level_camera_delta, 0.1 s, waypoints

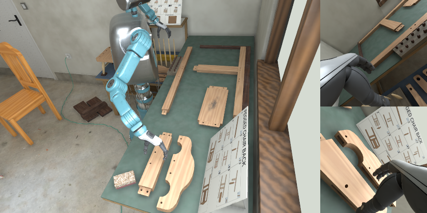R -130 823 597, -8 97 -24, 95 0 -32, 89, tips 16 -5 124, 21 98 125, 4 99 126. L -59 728 1809, 0 100 0, -97 0 25, 80, tips 15 0 124, 21 -95 125, 4 -95 125. Base. Camera 896, -8 65 75, 99 13 0

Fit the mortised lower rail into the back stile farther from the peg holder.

R501506501500500500501t501499500i500501500m500500500 L501500500499499499499t501500500m500500500 B500500500
